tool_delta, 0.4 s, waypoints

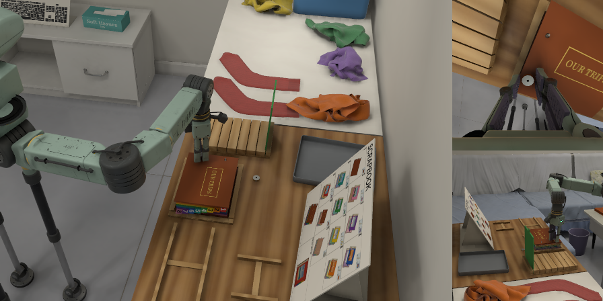R -66 1117 1209, 0 100 0, 23 0 -97, 29. Base. Camera 1191, 1 68 74, 100 -1 0

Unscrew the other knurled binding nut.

R500500500500500604500 B500500500
